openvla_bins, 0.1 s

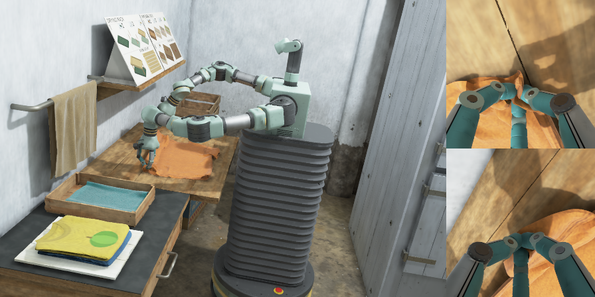R -348 -119 2144, -60 75 30, 80 55 22, 0, tips 0 -5 147, 5 4 148, -10 6 147. L -346 76 1877, -16 92 35, -99 -15 -7, 3, tips 0 5 147, 10 -7 146, -8 -7 147. Base. Camera 1593, 11 -93 -35

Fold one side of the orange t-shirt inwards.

125 129 129 129 128 129 68 128 128 128 128 128 128 128 128 128 127 129 128 128 128 128 60 128 128 128 128 128 128 128 128 128 128 128 128
